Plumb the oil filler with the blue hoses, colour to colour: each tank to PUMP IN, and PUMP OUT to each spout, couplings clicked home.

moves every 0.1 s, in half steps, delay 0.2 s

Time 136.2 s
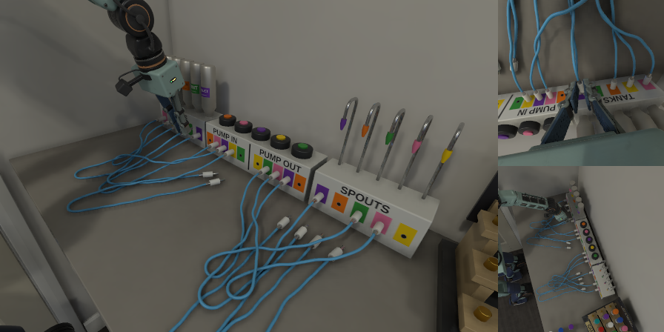C531 R457568409521593530418500558012e393453335

R523526492
R511526500
hold
R500506500
hold
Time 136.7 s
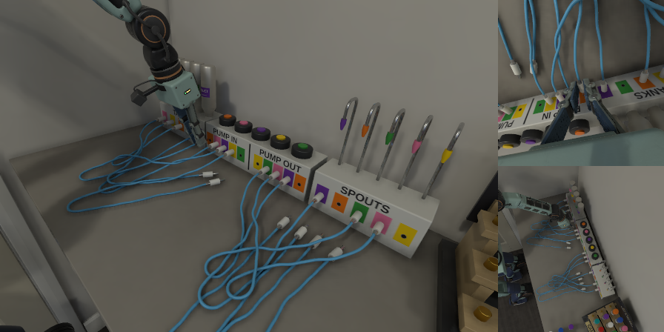C531 R466574403524593526426501567012e397456338

hold
R503498503
R507498507501500501500
R508500509
R508500512
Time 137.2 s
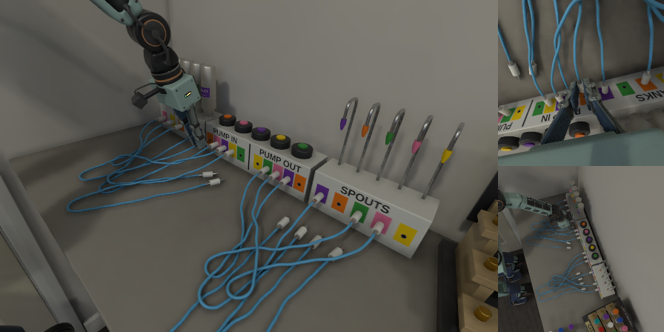C531 R467574403525593526426501567012e397456338

R508498512
R508500509
R508500509
R507500507
hold
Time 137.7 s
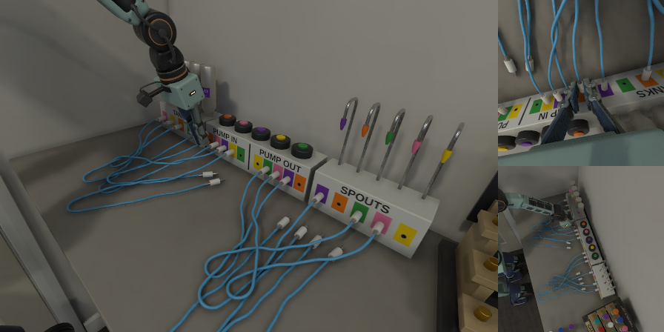C531 R468574405524594526426500567012e399457340

hold
R512498513503500497500
R519498520504500496500
R523496525507500493500
R525492529
R529490533509502492500
